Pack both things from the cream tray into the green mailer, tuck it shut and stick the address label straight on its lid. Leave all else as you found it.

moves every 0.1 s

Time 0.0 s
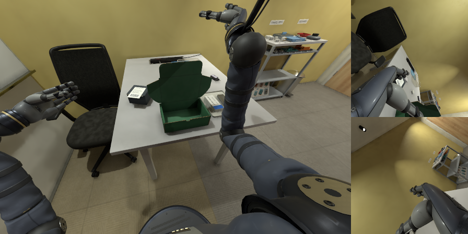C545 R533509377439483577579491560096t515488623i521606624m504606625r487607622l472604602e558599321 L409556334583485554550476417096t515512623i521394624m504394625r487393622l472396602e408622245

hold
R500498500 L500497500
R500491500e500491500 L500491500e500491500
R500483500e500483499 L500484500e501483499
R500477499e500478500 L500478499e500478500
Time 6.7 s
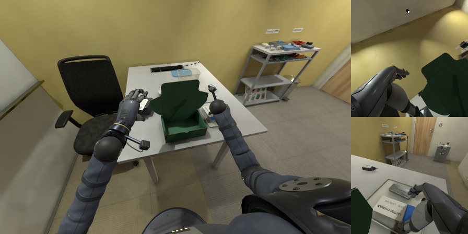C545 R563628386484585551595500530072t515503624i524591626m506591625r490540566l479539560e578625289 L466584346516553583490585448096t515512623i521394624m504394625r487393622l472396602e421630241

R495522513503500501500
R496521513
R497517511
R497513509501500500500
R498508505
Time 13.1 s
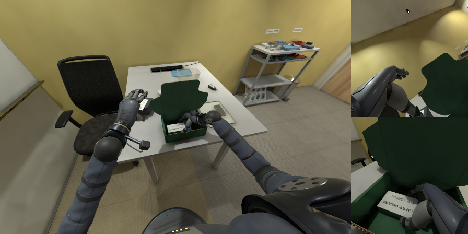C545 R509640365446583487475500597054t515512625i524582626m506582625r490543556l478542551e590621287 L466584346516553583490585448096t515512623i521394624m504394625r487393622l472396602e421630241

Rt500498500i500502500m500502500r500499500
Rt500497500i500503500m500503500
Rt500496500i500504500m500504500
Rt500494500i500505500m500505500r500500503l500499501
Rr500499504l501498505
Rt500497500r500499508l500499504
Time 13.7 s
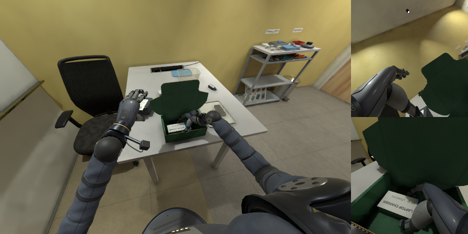C545 R509640365446583487476500597067t515505625i524588626m506588625r491541559l479540554e590621287 L466584346516553583490585448096t515512623i521394624m504394625r487393622l472396602e421630241

Rr499499507l500499503
Rr499499506l500500502
Rr499500505
Rr500500504l500500502
Rr500501503
Rl500500502
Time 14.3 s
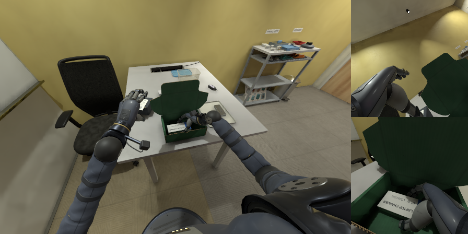C545 R509640365446583487476500597068t515505625i524588626m506588625r490540568l478540558e590621287 L466584346516553583490585448096t515512623i521394624m504394625r487393622l472396602e421630241

R500500500
R500496500l501500501
R500490500
R502480500500502500500r500500499l501499501
R505472500499504499500t500504500i500497500m500496500r500500497
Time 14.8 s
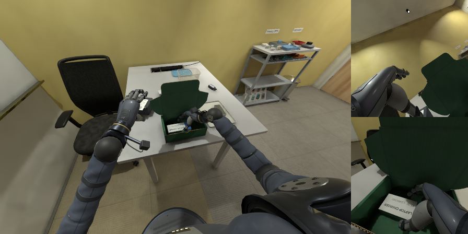C545 R510634365446583488478500597068t515505625i524588626m506588625r490541569l479539559e590620288 L466584346516553583490585448096t515512623i521394624m504394625r487393622l472396602e421630241

R509467501499507499500i500496500m500495500
R514467501499510498500t500504500i500496500m500495500
R519472500499513498500i500499500m500499500
R523478501498515498500t500510500i500496500m500495499r500500498l500501499
R526483501498517497500t500503500i500499500m500498500r500499500l500501500
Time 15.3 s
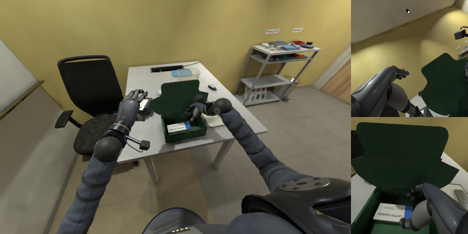C545 R520619366447585498501503600054t515513625i524583626m506582625r490541565l479539559e593616290 L466584346516553583490585448096t515512623i521394624m504394625r487393622l472396602e421630241

R528486501498518497500t500511499i500494500m500494499r500500498l500500498
R529490502498518497500t500497500i500500499m500502501r500500501l500500501
R529492504498517497500i500501500m500502500
R530495506498517497500
R532497508498518497500i500501500
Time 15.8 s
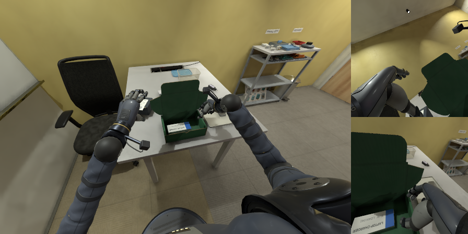C545 R537614369453588513535505593056t515512625i524583625m506582625r490540566l478539560e597614290 L466584346516553583490585448096t515512623i521394624m504394625r487393622l472396602e421630241

R532498509497518497500
R532499510497518497500
R532499511498518496500
R531499511498518496500
R531500512498518497500
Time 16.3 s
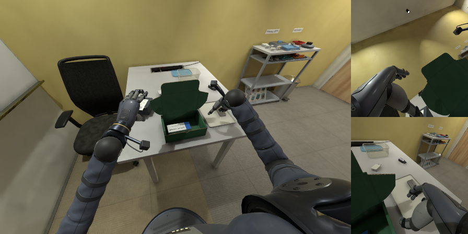C545 R555613376465591523566506575056t515511625i524583625m506582625r490540566l478539560e598612292 L466584346516553583490585448096t515512623i521394624m504394625r487393622l472396602e421630241

R530502515498518497500
R528503518498517497500
R527505521498517496500
R526507524498518496500e493492516
R523508525499518497500
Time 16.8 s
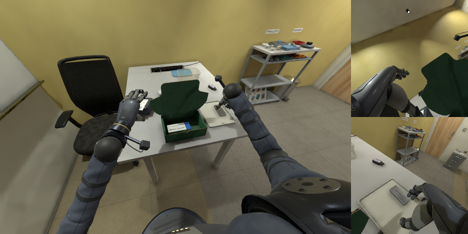C545 R571616388479593529587504549056t515511625i524583625m506582625r490540566l478539560e595609298 L466584346516553583490585448096t515512623i521394624m504394625r487393622l472396602e421630241

R521510525499518497500
R518513523498518497500
R514514520498516497500
R510513516499513497500
R507509511500509498500
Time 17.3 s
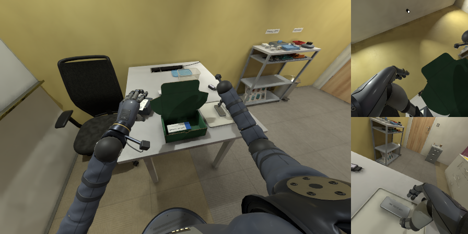C545 R579623399493595530598501522056t515511625i524583625m506582625r490540566l478539560e586607307 L466584346516553583490585448096t515512623i521394624m504394625r487393622l472396602e421630241

R504506507500506499500
R502503503
hold
hold
hold
R500504501
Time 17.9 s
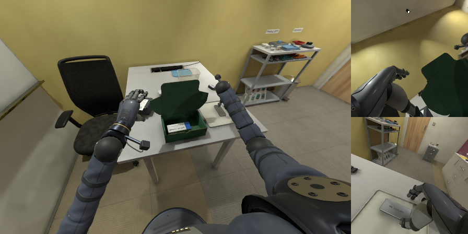C545 R580625400494595530598500518056t515511625i524583625m506582625r490540566l478539560e584606309 L466584346516553583490585448096t515512623i521394624m504394625r487393622l472396602e421630241

R500509503
R500516506
R500521507
R500524507
R499523507
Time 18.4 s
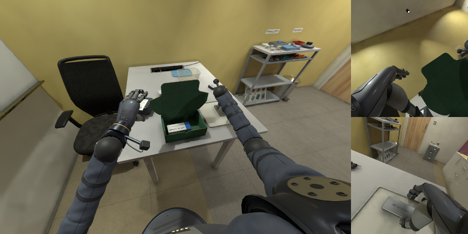C545 R580634403494595530598500518056t515511625i524583625m506582625r490540566l478539560e582608309 L466584346516553583490585448096t515512623i521394624m504394625r487393622l472396602e421630241

R499519506
R499514505
R499509503
R499504502
R500502500
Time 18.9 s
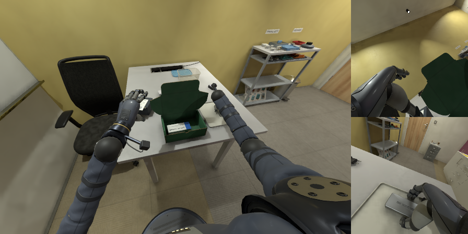C545 R580641406494595531598500518056t515511625i524583625m506582625r490540566l478539560e579609309 L466584346516553583490585448096t515512623i521394624m504394625r487393622l472396602e421630241

R500502500m500501501
Rt500504500i500495501m500496501
Rt500506500i500493501m500493501
Ri500497500m500498500r500500499l501500499
Rt500511499i500495499m499494499r500500497l501500498
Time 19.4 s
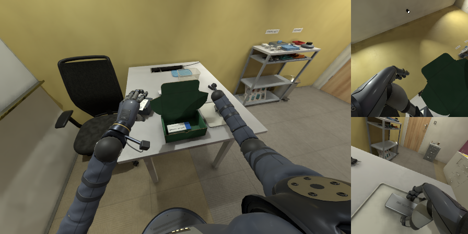C545 R580641406495595531598500518047t515516625i524577626m507579625r490540566l479539559e579609309 L466584346516553583490585448096t515512623i521394624m504394625r487393622l472396602e421630241

Rt501518497i499492498m499491498l501500497
Rt501517497r500500497
Rt501515497i499490499m500491499r500500497l501500497
Rr500500497
Rt501515497m500491499r500500497l500500498
